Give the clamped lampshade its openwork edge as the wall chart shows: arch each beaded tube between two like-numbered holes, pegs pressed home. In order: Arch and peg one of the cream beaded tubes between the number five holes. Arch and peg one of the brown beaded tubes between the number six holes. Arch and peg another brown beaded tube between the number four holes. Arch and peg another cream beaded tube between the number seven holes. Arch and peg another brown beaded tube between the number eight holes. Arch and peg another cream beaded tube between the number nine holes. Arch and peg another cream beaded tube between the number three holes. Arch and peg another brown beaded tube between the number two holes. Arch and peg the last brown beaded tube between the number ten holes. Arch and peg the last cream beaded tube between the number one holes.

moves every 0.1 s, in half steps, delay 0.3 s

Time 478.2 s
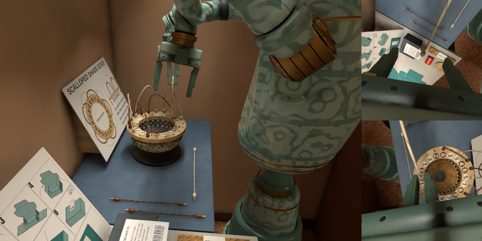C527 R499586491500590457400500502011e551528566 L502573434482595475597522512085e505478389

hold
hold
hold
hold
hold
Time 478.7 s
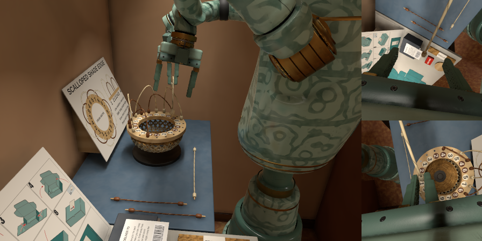C527 R499586491500590457400500502011e551528566 L502573434482595475597522512085e505478389

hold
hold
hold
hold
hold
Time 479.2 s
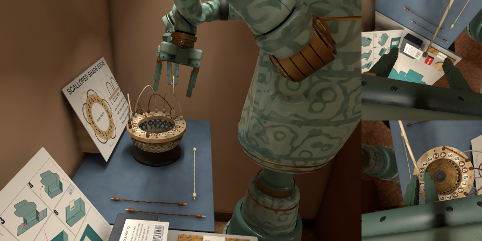C527 R499586491500590457400500502011e551528566 L502573434482595475597522512085e505478389

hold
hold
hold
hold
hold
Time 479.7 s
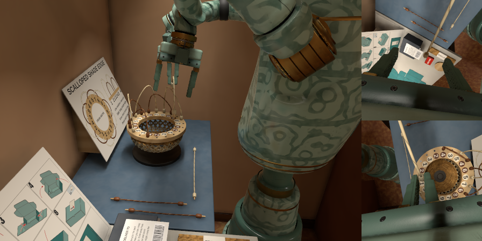C527 R499586491500590457400500502011e551528566 L502573434482595475597522512085e505478389

L507510491496496500460
L512520485494494501460
L514522480492492501460
L514520480492492499488
L511512489
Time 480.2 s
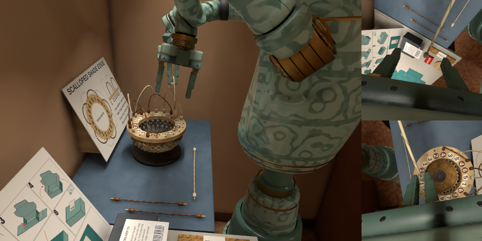C527 R499586491500590457400500502011e551528566 L503575433482594472597522513046e505478391

L504504496
hold
hold
hold
hold
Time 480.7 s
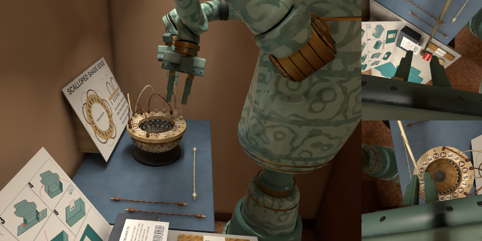C527 R499586491500590457400500502011e551528566 L505578430483593468596522516034e505479393

L502506498
L501514494498498500500
L499522492
L497526492498498500500
L499524492498498500500
L499516494498498500500
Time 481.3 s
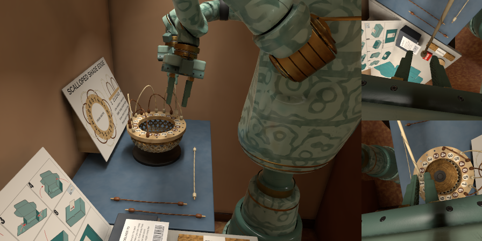C527 R499586491500590457400500502011e551528566 L505580429484593467596523517034e504481394

L502508496
hold
hold
L500500500500500500466
hold
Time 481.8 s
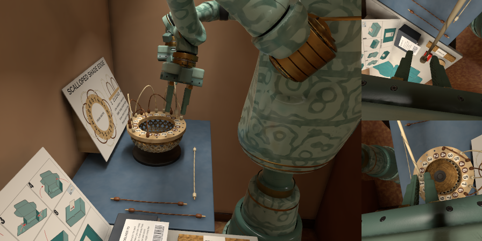C527 R499586491500590457400500502011e551528566 L505584428484593466596523518034e502483396

hold
L502498500
R502500500 L500500500
R506504497498506500500 L490504505506504503500
R510510495496510500500 L477512513513508505500
R515516494494516499500 L462518520521512508500
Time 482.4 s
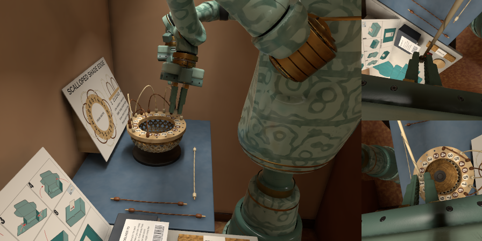C527 R499586491500590457400500501011e551528566 L504584428484593466596523518012e502483396

R521522492492522499500 L452524525527516509500e470544445
R521526490490524499500 L449528528531518509500e464562429
R519526488488524501500 L447528532533518508500e468568427
R517526486488524501500 L450528536535518506500
R514526484490524501500 L454530539537518504500
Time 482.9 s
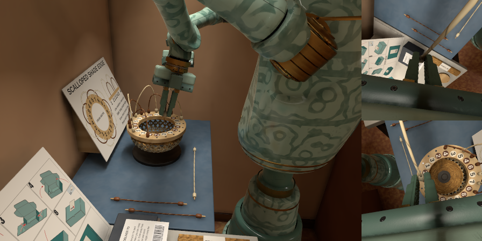C527 R503591489493588453402501518011e555531569 L494590434476596487596525511012e496492385

R510526483490526501500 L456530539536520500500
R506524479488526503500e508518503 L460528539534520498500
R504524477489524505500 L462528542534520496500
R500526480490524505500 L467528544535518492500
R496526480490524505500 L470528541533518490500
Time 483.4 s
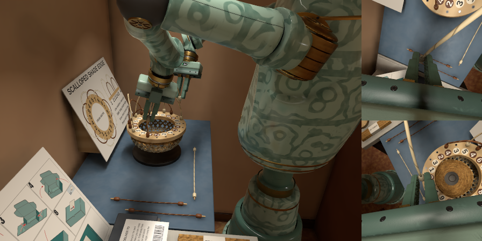C527 R506598485479583448408502540011e559537571 L482598444476595521597524503012e491510370

R494526479490524505500 L474528541533520488500
R490524481493526507500 L476530543533520486500
R484524482493526507500 L478530541530518483500
R482526482493526509500 L480530542528518481500
R478528482493524509500 L484530542526516481500
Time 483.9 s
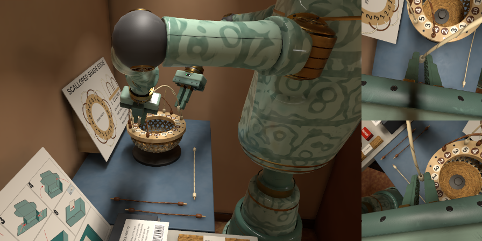C527 R505606479463577448419502559011e560547570 L475606456492586551599514491012e491525365

R474536481495522509500 L491538543522514483500
R472542479497518506500 L497542543519510486500
R474542481 L502542538511506491500
R478536482498504502500 L505536532506504497500
R489520489 L504520520
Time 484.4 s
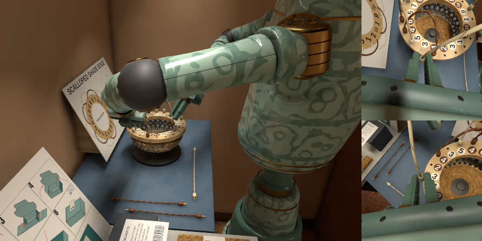C527 R499615473448571453433501574011e560563563 L471615468514573567598501479012e491546370

L503506506
hold
hold
R496508504502500500500 L505502510500500496500
R495516507502500502500 L510506517
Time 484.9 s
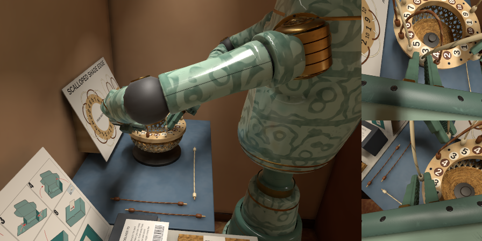C527 R496620471447570453434500575011e559567560 L472620472516571569597500477012e492552374

R496516504 L507510513498500498500
R500512502 L503510506
R500510500 L502508500
R500510498 L502508498
R502508500 L500508498
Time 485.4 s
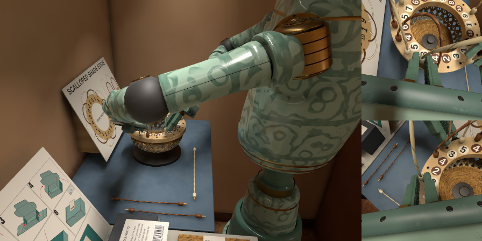C527 R495623472446570454434499575011e560568559 L473622474517571568597498477012e491553377

R502508500 L500508500
hold
hold
hold
R500506500 L502508498
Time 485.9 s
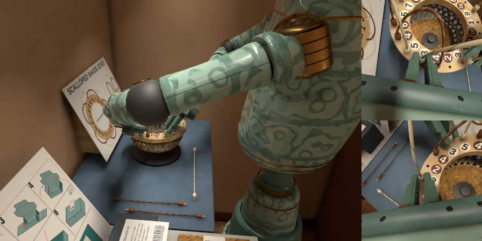C527 R495625472446570453434499575011e560569559 L473624474517571568597498477012e492554377

R500510500 L502512498
R500512500 L502514498
R500514500 L502516498
R500514500502500498500 L502516498
R500514500 L502516498
hold
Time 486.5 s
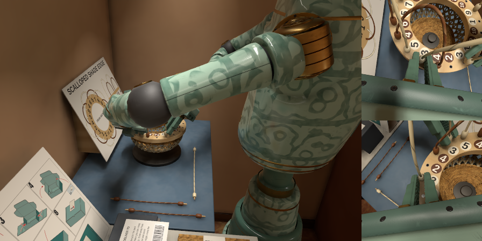C527 R495626472446570453434499575011e561570558 L473625474517570569597499478012e492556377

hold
R500502500 L502504498
R500498500 L502502498
Re494492501 L502500498
hold
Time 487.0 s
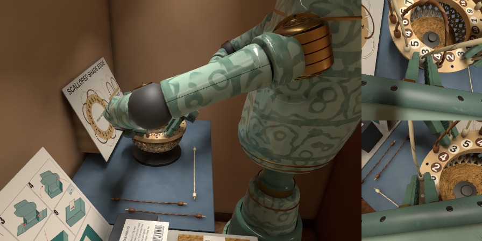C527 R495628472446570453434499575011e560570558 L473626474517571569597499478012e493556377

hold
hold
R500498500500500500510 L502500498500500500510
R500498500500500500509 L502500498500500500508
hold
hold
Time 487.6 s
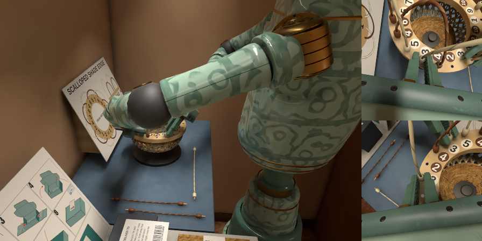C527 R495628472447571454434499575011e560569558 L473626474517571568597499477012e493556377

R509490505 L497492492
R520472516500500502500 L495476476e496476478
R526450521507498505500 L496468464496496496500
R530434521513496509500 L501476458489490491500
R526422517519494512504 L506490459485486488504
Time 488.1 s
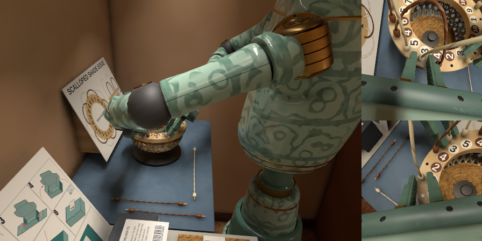C527 R496626473447571454434499575020e561568560 L473625473517571568597498478020e492554375

R519416512526492515500 L510504465480480484500
R510418503530492519500e468460501 L513514470478478482500
R502424498532492521500 L515518472476478482500
R493430489532490519500 L517518472476478482500
R482438480532490519500 L517516470476478482500
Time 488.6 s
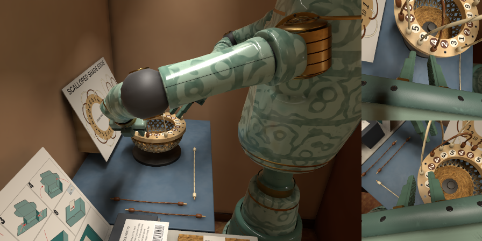C527 R502607477441572462431480570024e560558565 L474622463516578561599486491024e491545370

R475444477530492519500 L515516470476478482500
R473444475530492519500 L515516472476478482500e492472521
R471448475530492519500 L517516472476478482500e494478519
R469452473532492519500 L519516472476478482500e497492512
R465464474532492519500 L519516470476478482500e499502506
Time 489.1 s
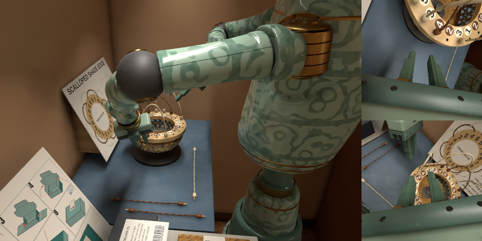C527 R498589473431569477432450554024e545550557 L478627455518587546594471517024e489537374

R461482472530492519500 L517516470476478482500e499508508
R457492472530490521500 L517516472476478482500e500512504
R453496473530490521500 L519514474476478482500e501514506
R455500471528492519500 L521516472476478482500e501512506
R455500471528492519500 L519514470476478482500e499510510
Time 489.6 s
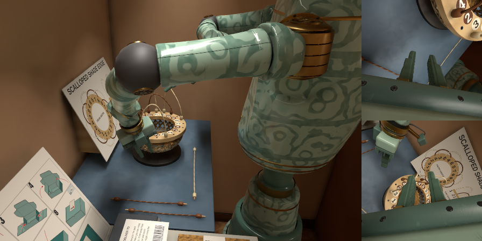C527 R488580466421560491440426530024e533543543 L482632447525592530583463543024e488538376

R459498472528492517500 L519514470476478482500e501514506
R468498479522492514500 L519514472476478482500e502520504
R480500486513494509500 L519514472476478482500e504524502
R491500495 L519514474476478482500e504524502
L519514472476478482500e504524502
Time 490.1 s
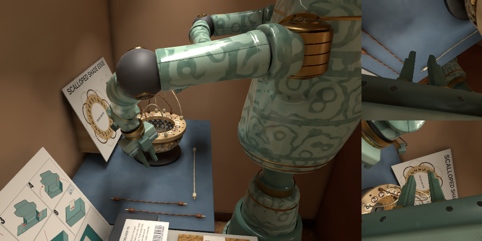C527 R476579459412547498453412503024e527541531 L487636439536592515565464567024e489541377

R502498500500500500500 L521514474478478482500e504522504
L519512474478478482500e505520506
R502500500 L519512472476478482500e505522506
L521514472476478482500e506526501
L521514474476478482500e508530501
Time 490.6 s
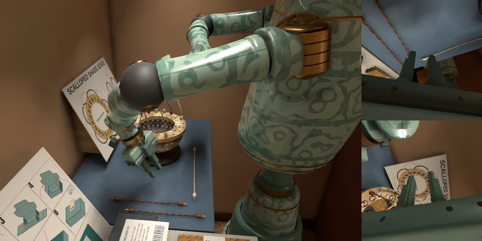C527 R474579458411545499455411499024e527540530 L492640432549587504543472585024e490547378

L519512474476478482500e510530501
L519512474476476482500e510530501
L521516476476478484500e512534501
L522526478480482486500e514540502
L520534484485486488500e517540506
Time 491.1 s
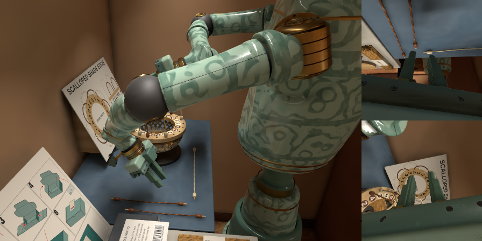C527 R474579458411545499455411499024e527540530 L497643425562578497521487597024e492555378

L519542490491492493500
L513534495
L508518497
L502504500
hold
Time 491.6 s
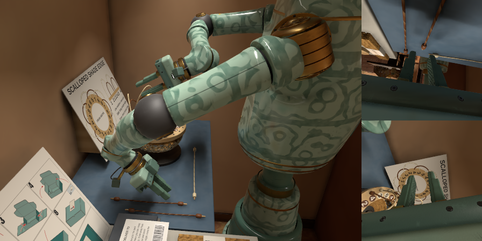C527 R474579458411545499455411499024e527541530 L502652420571570495507500600024e496565380

hold
L508504501
L518508500
L526514501
L530516503500498500500
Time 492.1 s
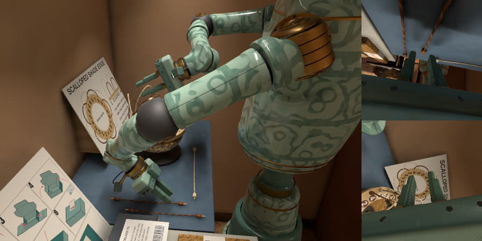C527 R474579458411545499455411499024e527541530 L503653420571571495507499600024e496565380

L528518503
L522518502
L512516501
L504512500
hold
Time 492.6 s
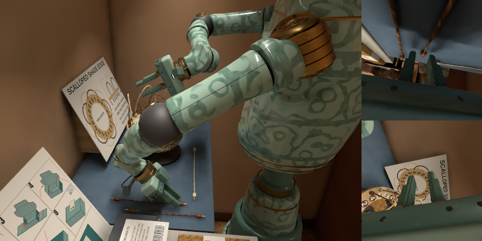C527 R474579458411545499455411499024e527541530 L510658421571571496506500600024e498568379

hold
L500502500500500500476
hold
hold
hold
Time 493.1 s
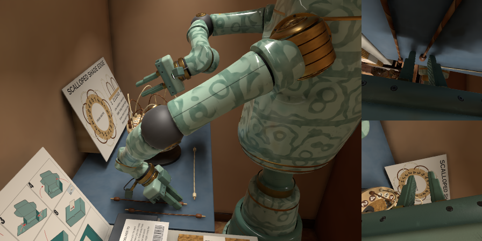C527 R474579458411545499455411499024e527541530 L510659421571570496506500600013e498569379

L502496502500500502500
L500488502500500504500
L498480500501500508500
L496476500502500514500
L496470500500500518500
